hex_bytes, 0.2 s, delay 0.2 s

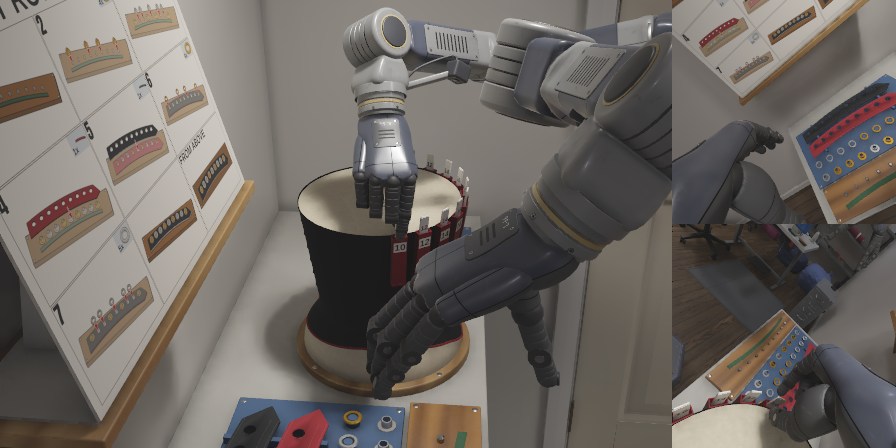R 59 464 880, 0 100 3, 3 3 -100, 6, tips 15 32 124, 16 62 126, 6 44 74, -10 40 66, -22 40 59. L 79 366 461, 0 100 0, 99 0 -14, 96, tips 15 12 123, 21 -106 124, 4 -106 125, -13 -107 122, -28 -104 102. Base. Camera 728, -2 46 89, 100 5 0

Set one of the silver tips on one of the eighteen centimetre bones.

80B7FB6E27FE805839F28800800800800800800800800800800800800800800800800800800800800800000800800800800800800800800800800800800800800800800800800
